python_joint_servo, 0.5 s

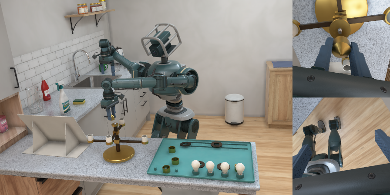R joints 154 55 -115 108 -48 107 -129, 330 -261 437, 0 0 -100, 0 -100 0, 110. L joints 105 9 -100 58 -73 92 151, 562 45 258, -1 0 -100, 97 23 -1, 29. Torso joints 425. Base. Camera 1530 1430 920, -64 -70 -32, -72 69 -9
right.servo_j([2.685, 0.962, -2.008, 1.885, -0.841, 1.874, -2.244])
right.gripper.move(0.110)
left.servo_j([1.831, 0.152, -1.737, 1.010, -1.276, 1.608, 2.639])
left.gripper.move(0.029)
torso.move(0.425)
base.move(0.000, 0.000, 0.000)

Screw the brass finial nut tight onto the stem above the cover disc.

right.servo_j([2.685, 0.961, -2.008, 1.886, -0.840, 1.873, -2.243])
left.servo_j([1.829, 0.185, -1.740, 1.062, -1.280, 1.596, 2.657])
left.gripper.move(0.019)
